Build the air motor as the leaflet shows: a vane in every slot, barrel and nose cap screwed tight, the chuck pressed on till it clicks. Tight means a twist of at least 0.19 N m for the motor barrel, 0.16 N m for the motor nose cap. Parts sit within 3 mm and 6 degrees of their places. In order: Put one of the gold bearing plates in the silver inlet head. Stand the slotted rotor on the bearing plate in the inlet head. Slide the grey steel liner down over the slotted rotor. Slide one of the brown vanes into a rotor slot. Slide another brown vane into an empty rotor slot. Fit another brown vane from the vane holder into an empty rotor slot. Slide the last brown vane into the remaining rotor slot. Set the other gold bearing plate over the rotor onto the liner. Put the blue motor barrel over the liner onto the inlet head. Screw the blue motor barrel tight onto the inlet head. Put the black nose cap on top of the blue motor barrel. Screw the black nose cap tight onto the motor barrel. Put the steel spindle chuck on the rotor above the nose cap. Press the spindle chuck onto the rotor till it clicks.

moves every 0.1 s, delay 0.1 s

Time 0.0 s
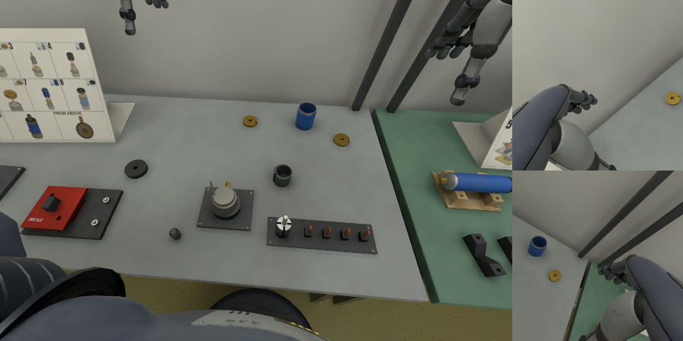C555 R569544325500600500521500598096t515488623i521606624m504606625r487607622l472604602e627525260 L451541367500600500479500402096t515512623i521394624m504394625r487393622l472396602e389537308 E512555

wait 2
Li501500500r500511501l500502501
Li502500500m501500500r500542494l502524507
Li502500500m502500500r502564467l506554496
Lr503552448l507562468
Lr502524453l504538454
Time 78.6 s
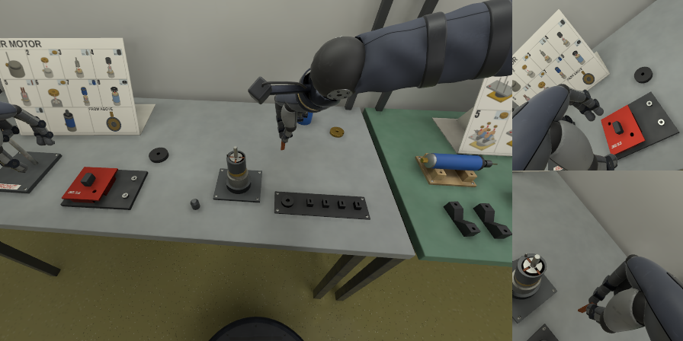C550 R512580347498600500459499591000t515540624i517553626m507545563r490542556l478542551e596510296 L392575327501600500500500400056t515489624i524418626m507418625r490459566l479461559e361547231 E500550

R465493513503460503500
R467494512503462503500
R468497511502463503500
R469501509502464503500
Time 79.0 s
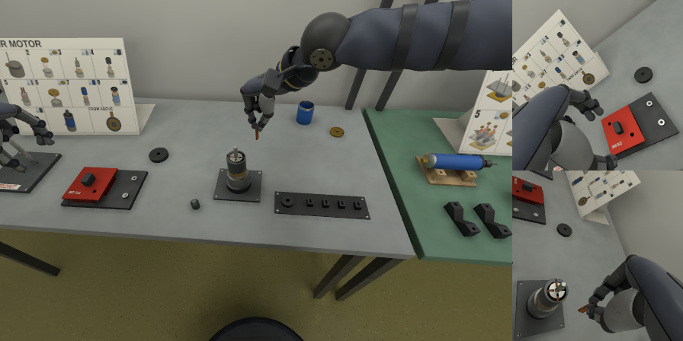C550 R497577352495600502416494553000t515540624i517553626m507545563r490542556l478542551e592522304 L392575327501600500500500400056t515489624i524418626m507418625r490459566l479461559e361547231 E500550

R474509505502470503500
R481520499502478502500e485529515
R488525495502486501500e493522508
R495522494501494501500e497513504
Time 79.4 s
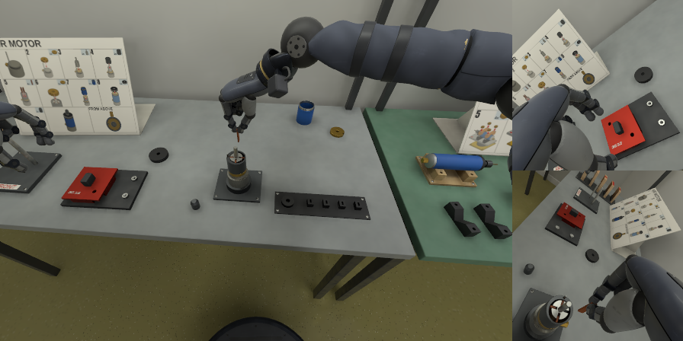C550 R488584352492600502403491521000t515540624i517553626m507545563r490542556l478542551e586534311 L392576327501600500500500400056t515489624i524418626m507418625r490459566l479461559e361546231 E500550

R499514496
hold
R501501499
hold
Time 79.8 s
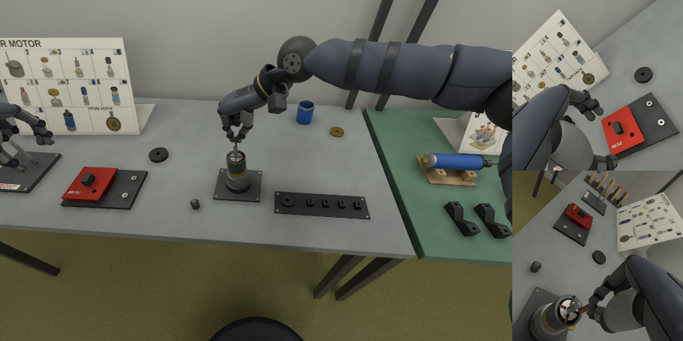C550 R488588351491600502402491520000t515540624i517553626m507545563r490542556l478542551e586536311 L392575327501600500500500400056t515489624i524418626m507418625r490459566l479461559e361547231 E500550

hold
R500502499500500501500t503510496r500501500
R500505498500501501500
R500506498500501501500
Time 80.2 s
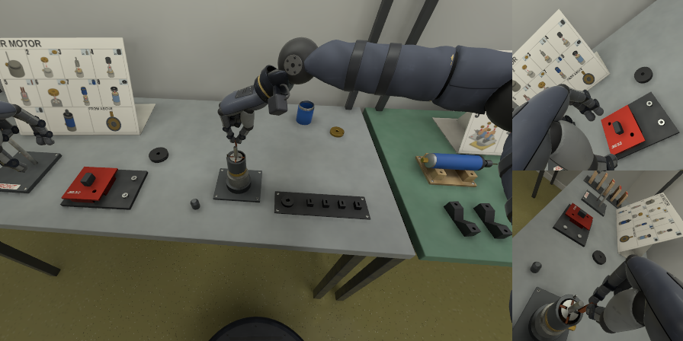C550 R488589351490599502403490521000t516539624i517552626m507545563r490543556l478542551e587536311 L392575327501600500500500400056t515489624i524418626m507418625r490459566l479461559e361547231 E500550

R500506499
R500505499
R500504500
hold
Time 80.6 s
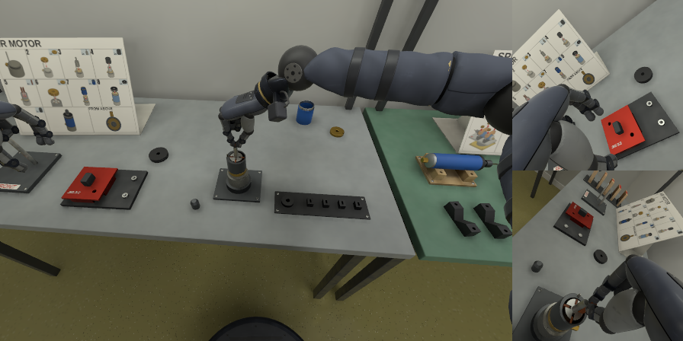C550 R488591351490599502403489521000t516539624i517552626m507545563r490543556l478542551e587538311 L392575327501600500500500400056t515489624i524418626m507418625r490459566l479461559e361547231 E500550

hold
hold
R500502500
R500505499
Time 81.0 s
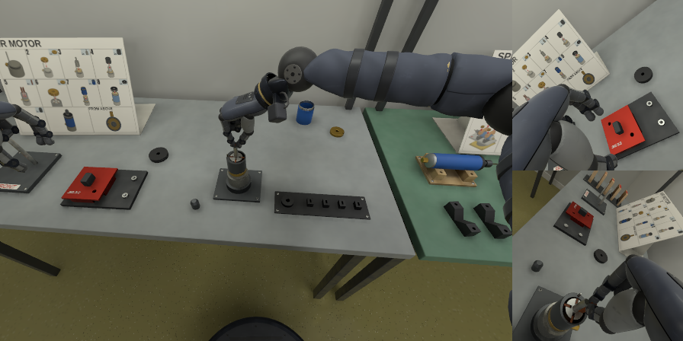C550 R488591351490599502403489521000t516539624i517552626m507545563r490543556l478542551e587538311 L392575327501600500500500400056t515489624i524418626m507418625r490459566l479461559e361547231 E500550

R500510499
R501512499
R501511499
R500508500
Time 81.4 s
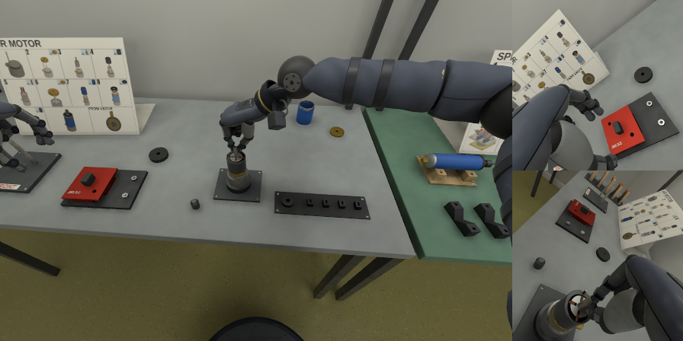C550 R488596350490599502403489521000t516539624i517552626m507545563r490543556l478542551e587540312 L392575327501600500500500400056t515489624i524418626m507418625r490459566l479461559e361547231 E500550

hold
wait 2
Rt501505499i501494498
R500499500t500501500i500499500
Rt500498500i500502500
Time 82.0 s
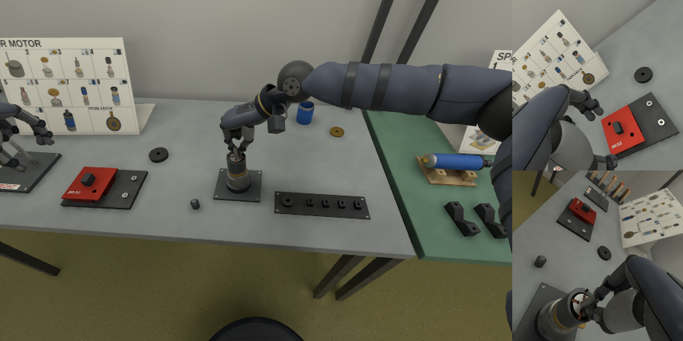C550 R488597351490599502403489521000t516538624i517553626m507545563r490543556l478542551e587541312 L392575327501600500500500400056t515489624i524418626m507418625r490459566l479461559e361547231 E500550

R500497500t500497500i499503500
R500491500t500496500i499505500
R502484499500501500500t500495500i498513501m500499503r500499502l500499501e501488498
R510473499500504500500t500495500i498514500m500499507r500497503l501497503e509481493
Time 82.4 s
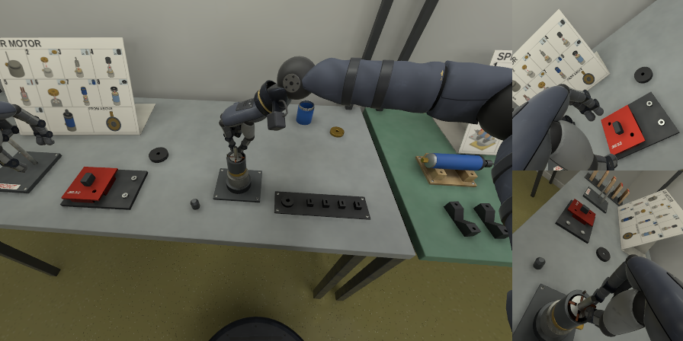C550 R488593350490599502403489522001t515534624i516555626m507545564r490542556l478542551e587538311 L392575327501600500500500400056t515489624i524418626m507418625r490459566l479461559e361547231 E500550

R521466499499508500500t500498500i499510500m500498507r500498506l500499504e517477488
R539472499498515499500t500501500i500503499m500500503r500499504l500499503e532476478
R555484499498521498500i500498499m500500502l501499506e541478470
R563493499497525498500m500500502r500500502e544483465
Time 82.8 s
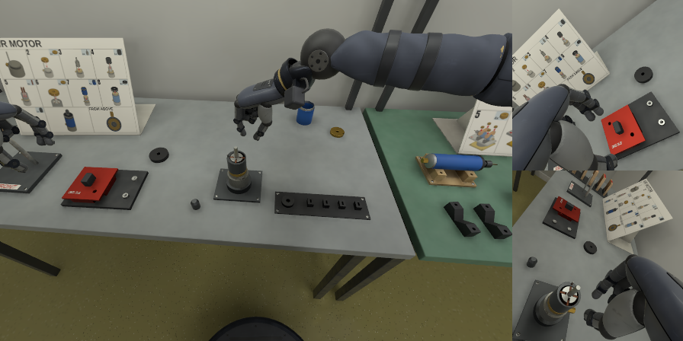C550 R504582350491600502409491542006t515532624i515563626m507544570r490540562l478540556e600529303 L392576327501600500500500400056t515489624i524418626m507418625r490459566l479461559e361547231 E500550

R564497498497526499500r500500502e541487463
R563500498498525498500m500500502r500500502
R563500499498525498500m499500502r500500502
R564500499498525498500m499500502r500500502
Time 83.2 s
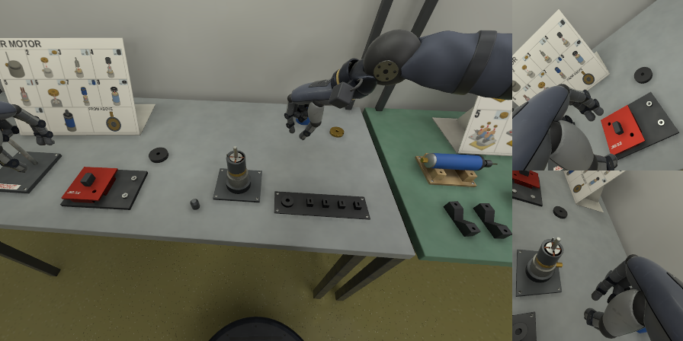C550 R531581349493600502432494573004t515533624i515561626m507543573r490540564l479539559e617526286 L392575327501600500500500400056t515489624i524418626m507418625r490459566l479461559e361547231 E500550

R564500499498525498500r500500502e528504463
R564501499498526497500e524505465
R564500499498526497500e521508466
R564501499498526497500
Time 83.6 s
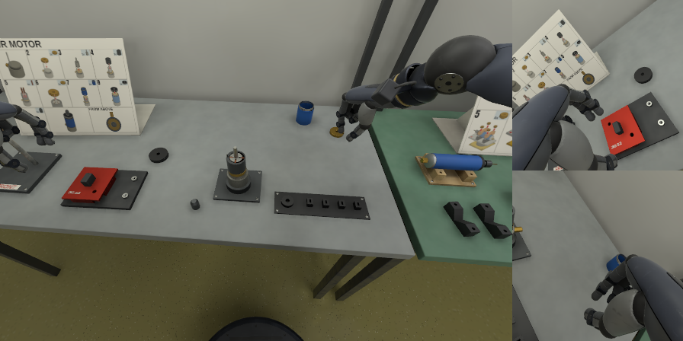C550 R558582349496600501464497593004t515533624i515561626m506543574r490540566l479539559e628529270 L392576327501600500500500400056t515489624i524418626m507418625r490459566l479461559e361547231 E500550

R563503499498525497500
R556510499499522497500
R547516499499518498500
R529518500499512498500
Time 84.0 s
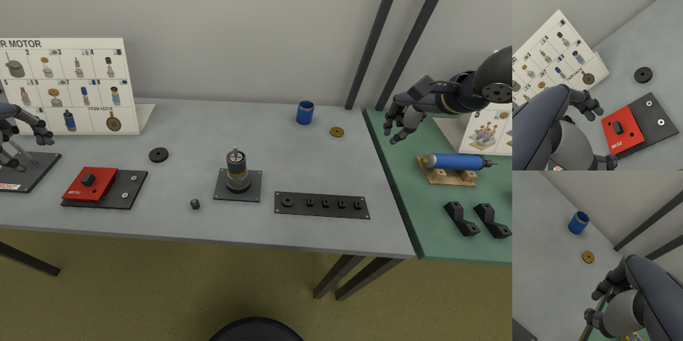C550 R582585348499600500496499600004t515533624i515561626m506543574r490540566l479539559e634536259 L392575327501600500500500400056t515489624i524418626m507418625r490459566l479461559e361547231 E500550

R513515501
R503509500
hold
hold
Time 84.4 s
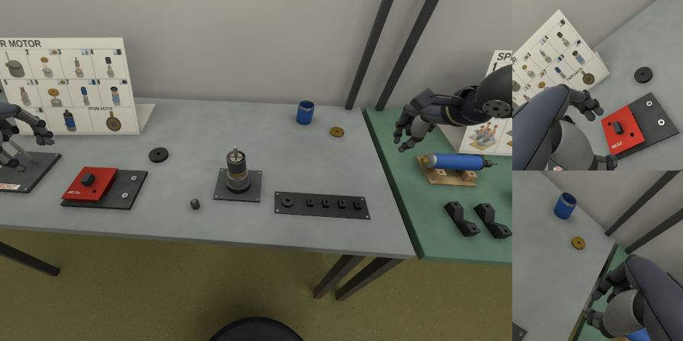C550 R586589348500600500500500600004t515533624i515561626m506543574r490540566l479539559e635538258 L392575327501600500500500400056t515489624i524418626m507418625r490459566l479461559e361547231 E500550

R500500500
hold
B499500507
R500500500 B498500521
R499500500 L499500499 B497500536
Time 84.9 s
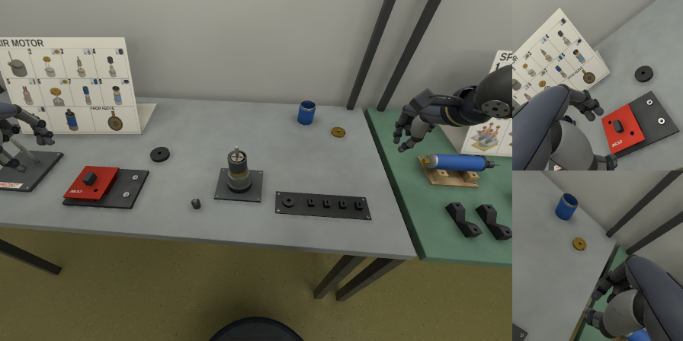C550 R586590348500600500500500600004t515533624i515561626m506543574r490540566l479539559e634538258 L392575327501600500500500400056t515489624i524418626m507418625r490459566l479461559e361547231 E500550

L498500498 B495500548
R498499500 B494500558
B494500565
L499499499 B494500570
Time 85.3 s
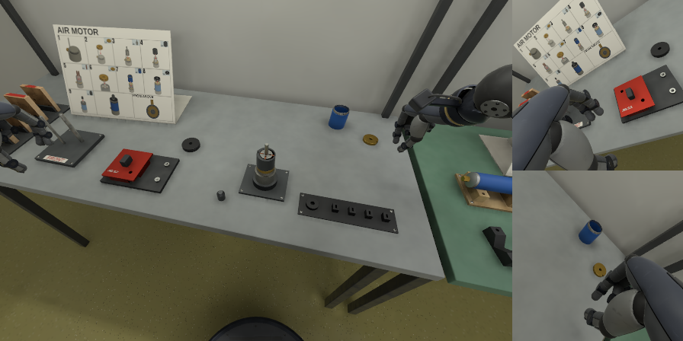C550 R586589348500600500500500600004t515533624i515561626m506543574r490540566l479539559e634538259 L392575327501600500500500400056t515489624i524418626m507418625r490459566l479461559e361546231 E500550

R500500501 B493500573
B493499572
L500500499 B494500566
R500500499 B495500558
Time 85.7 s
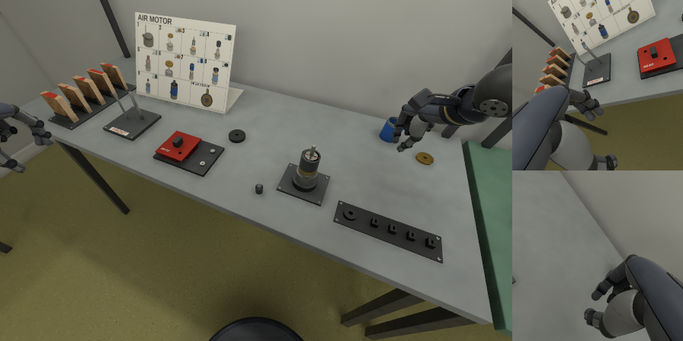C550 R585589348500600500500500600004t515533624i515561626m506543574r490540566l479539559e635538259 L392575327501600500500500400056t515489624i524418626m507418625r490459566l479461559e361546230 E500550

B496500548
L502500501 B498500537
R501500500 B499500523
R502500500 L501500502
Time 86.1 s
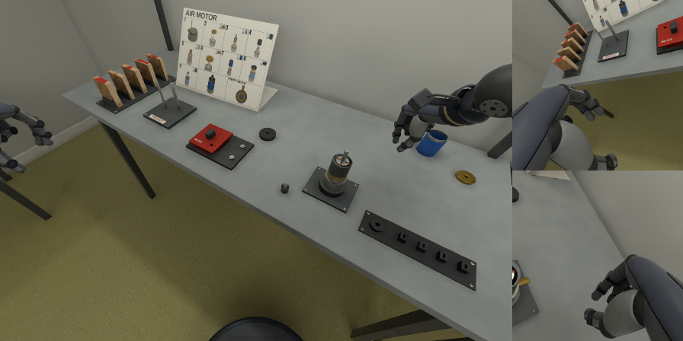C550 R585589348500600500500500600004t515533624i515561626m506543574r490540566l479539559e634538259 L392575327501600500500500400056t515489624i524418626m507418625r490459566l479461559e361546231 E500550

R502500499
hold
L501500500
hold
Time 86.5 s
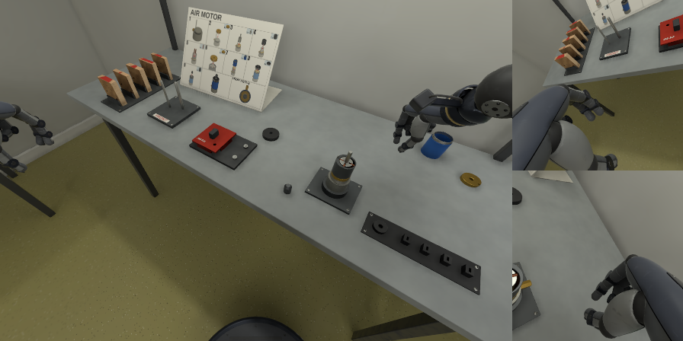C550 R586590348500600500500500600004t515533624i515561626m506543574r490540566l479539559e634538258 L392575327501600500500500400056t515489624i524418626m507418625r490459566l479461559e361546231 E500550

L500500500
hold
hold
E496500
E476500
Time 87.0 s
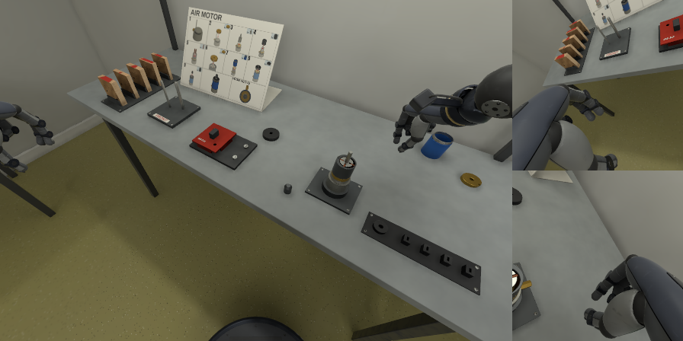C550 R585589348500600500500500600004t515533624i515561626m506543574r490540566l479539559e634538259 L392575327501600500501500400056t515489624i524418626m507418625r490459566l479461559e361546231 E500550

E445500
E415500
E399500
E404500
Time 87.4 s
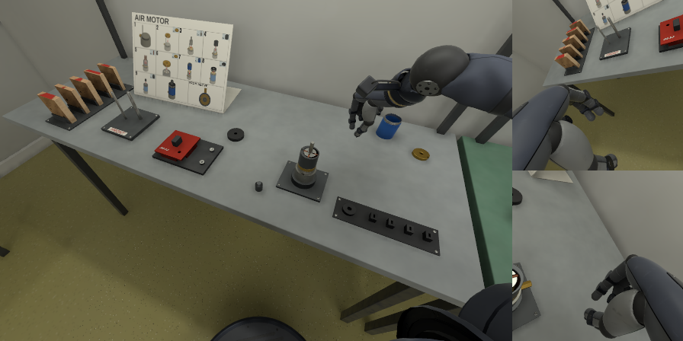C550 R548589368500600500471500596004t515533624i515561626m506543574r490540566l479539559e621538297 L369575292501600500529500404056t515489624i524418626m507418625r490459566l479461559e367546191 E483550

E430500
hold
hold
hold
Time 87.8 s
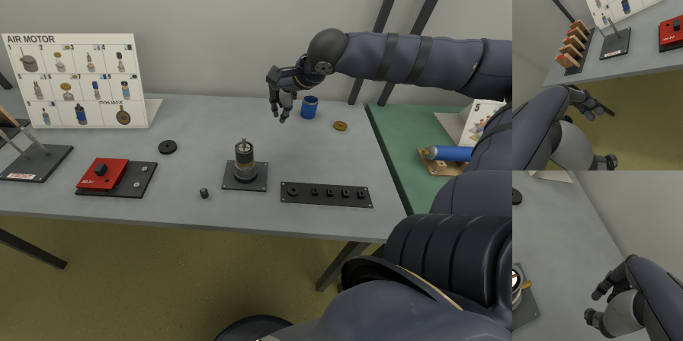C550 R514589375500600500449500586004t515533624i515561626m506543574r490540566l479539559e602538323 L358575259501600500551500414056t515489624i524418626m507418625r490459566l479461559e380547160 E469550

hold
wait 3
Rt499498501i500503501m500500502
Rt499488502i500515502m500502513
Rt499472502i501527502m499512534
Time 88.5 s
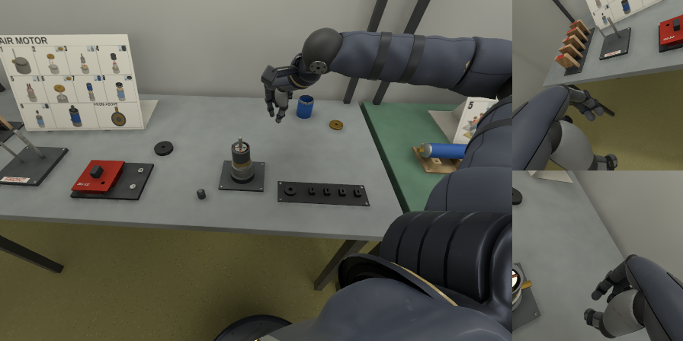C550 R513589376500600500449500586010t515530625i515566627m506543577r490540566l479539559e601538324 L358575258501600500552500414056t515489624i524418626m507418625r490459566l479461559e381546160 E469550

Rt500463499i504534499m498542547
Rt501466496i507527497m498555536
Ri506519496m502549516
Rt500491498i505509498
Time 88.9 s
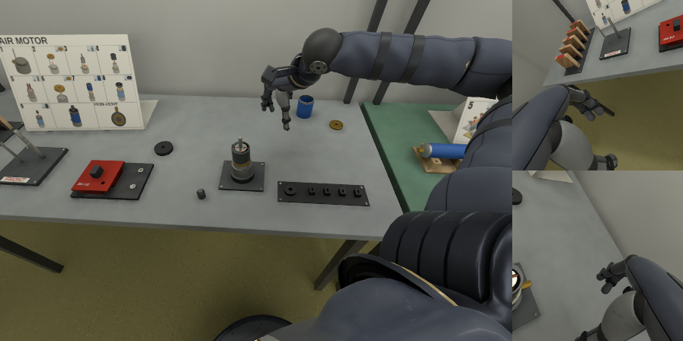C550 R513589376500600500449500586093t515491623i521602625m504595625r490540566l479539559e601538324 L358575258501600500552500414056t515489624i524418626m507418625r490459566l479461559e381546160 E469550

Rm502511500
hold
hold
R505501503500505500500t500511501i500492501m500490500
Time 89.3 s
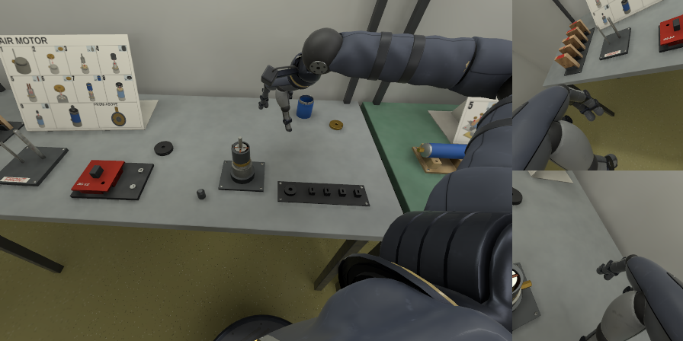C550 R513589376500600500449500586096t515488623i524606624m506606625r490540566l479539559e601538324 L358575258501600500552500414056t515489624i524418626m507418625r490459566l479461559e381546160 E469550

R512504508500511500500i500488501m500488500
R523507515500520500500t500513501i500487501m500488500
R532510521500528500500t500511500i500489500m500489500
R540513526500535500500t500504501i500499500m500498500
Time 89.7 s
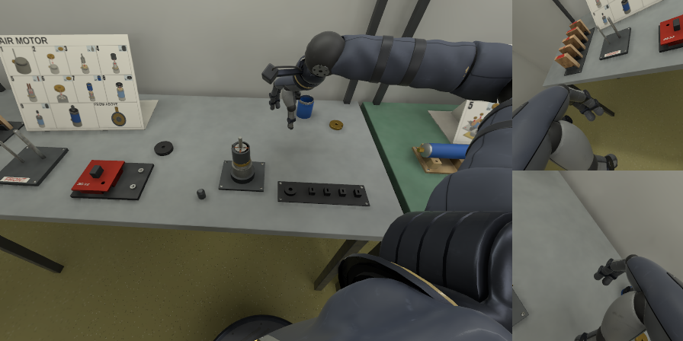C550 R522592381500600500474500597074t515502624i524591626m506592625r490540566l479539559e602540323 L358575258501600500552500414056t515489624i524418626m507418625r490459566l479461559e381547160 E469550

R544514529500540500500t500508500i500498500m500496500r500500498l500501498
R546514530500542499500t500499500i500502500m500500499r500500501l500501500
R546515530500542499500t500504500i500498500m500497500r500500499
R546515531500542499500t500500499m500497500r500500501l500500501
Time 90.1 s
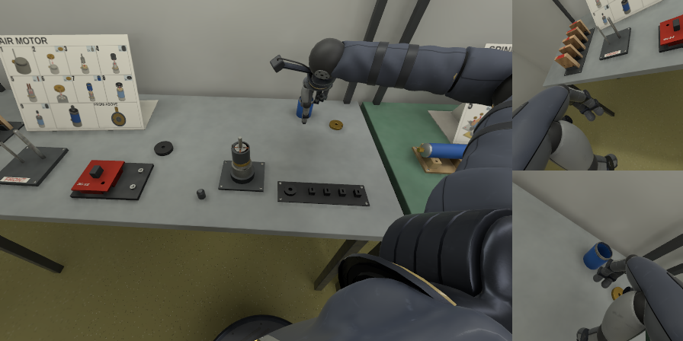C550 R542599394499600499534501594068t515506625i524590626m506589625r490540566l479540559e601541325 L358575258501600500552500414056t515489624i524418626m507418625r490459566l479461559e381547160 E469550

R546514531501542499500t500501500i500497500
R546514531501542499500i500501500m500499500
R546514530500542499500t500505500i500498500m500497500r500500499l500500499e474498519
R542513527500539499500t500500499m501500500r500500501l500499500e471497519
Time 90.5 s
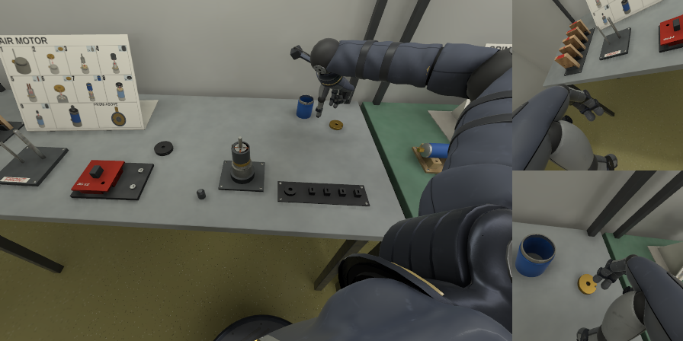C550 R562605407500600500583501556064t515508625i524589626m506586625r490540566l479540559e592541332 L358575258501600500552500414056t515489624i524418626m507418625r490459566l479461559e381547160 E469550

R536511524500533499500t500499500m500501500
R525508517500523500500m500501500r500500501
R515505510500515500500
R508502505
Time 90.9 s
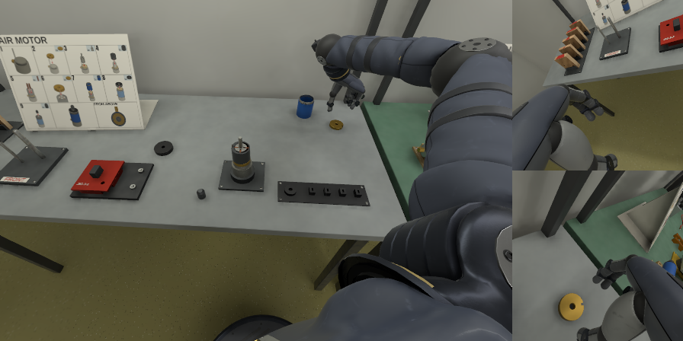C550 R574609414499600499598501522064t515507625i524587626m506586625r490540566l478539559e583542337 L358575258501600500552500414056t515489624i524418626m507418625r490459566l479461559e381547159 E469550

R502500502501502499500
hold
hold
R500508500500501500500
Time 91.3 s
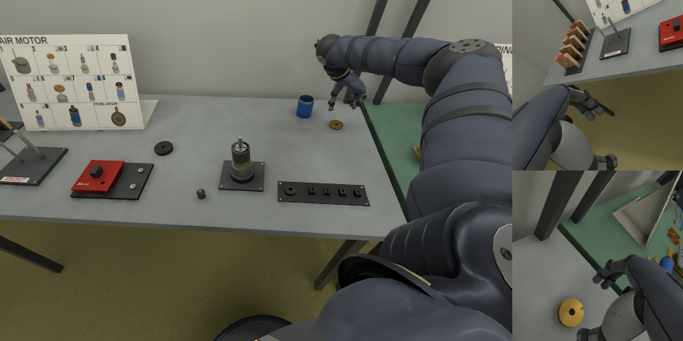C550 R574609415500600500598500520064t515507625i524587626m506586625r490540566l478539559e582542338 L358575258501600500552500414056t515489624i524418626m507418625r490459566l479461559e381547160 E469550

R500518500500502500500
R500532501500503500500
R500540501500503500500
R500535501
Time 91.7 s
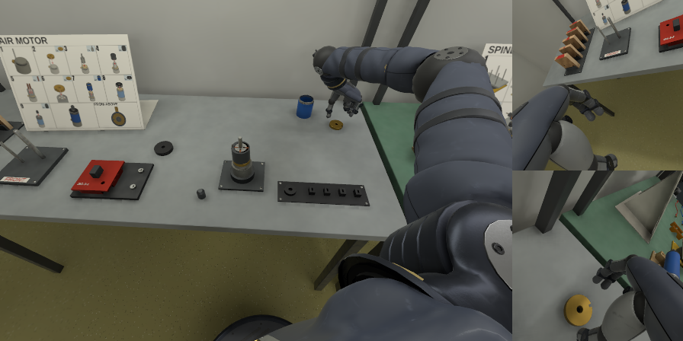C550 R574621415500600500599500516064t515507625i524587626m506586625r490540566l478539559e578548340 L358575258501600500552500414056t515489624i524418626m507418625r490459566l479461559e381547160 E469550

R500524500
R500511499
R500503499
hold
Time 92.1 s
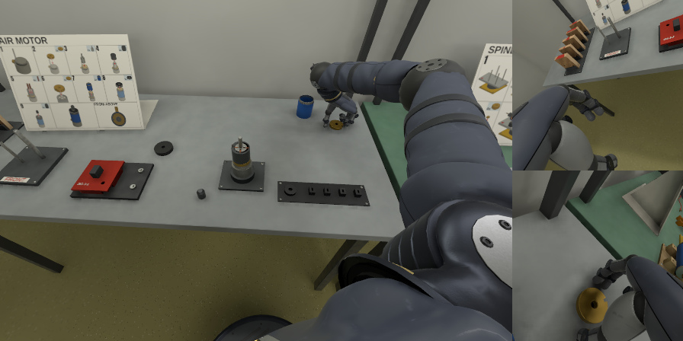C550 R574627416500600500599500516064t515507625i524587626m507586625r490540566l478539559e577551341 L358575258501600500552500414056t515489624i524418626m507418625r490459566l479461559e381547160 E469550

hold
Rt500503500i500497500m500496501
Rt500511500i500489500m500488500
hold
Rt500511500i500489500m500488500
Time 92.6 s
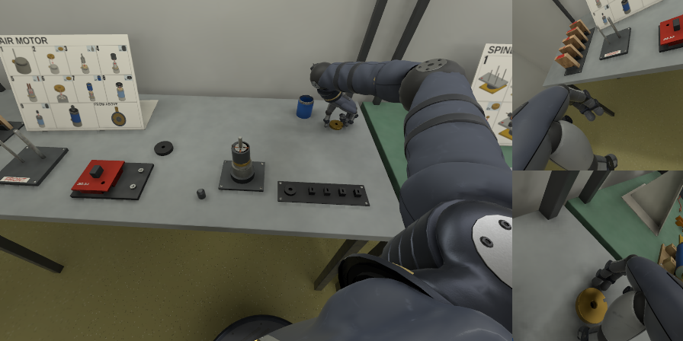C550 R574627416500600500599500516050t515513625i524578626m506578625r490540566l478539559e577551341 L358575258501600500552500414056t515489624i524418626m507418625r490459566l479461559e381547160 E469550

Rt500509500m500499500
Rt500502499i500498499m500499499r500500499
Rt501508499i499497499m500496499r500500497l501501498
Rt501514497i499493498m500492497
Rt502516498m500493498r500500497l501501497
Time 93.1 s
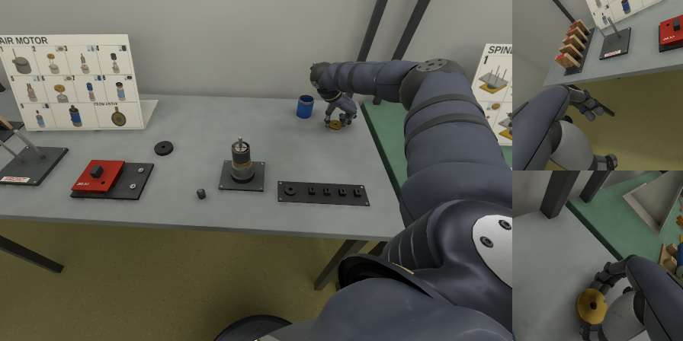C550 R574627416500600500599500516044t515515624i524574625m506574625r490540564l479539558e577551341 L358575258501600500552500414056t515489624i524418626m507418625r490459566l479461559e381547160 E469550

Rt502518497i499491499m500491498r500500497
R501500500r500500497l500500498
R501494500t501518497r500500497l500500498
R500484500500499500500r500500497l500500498e504490498
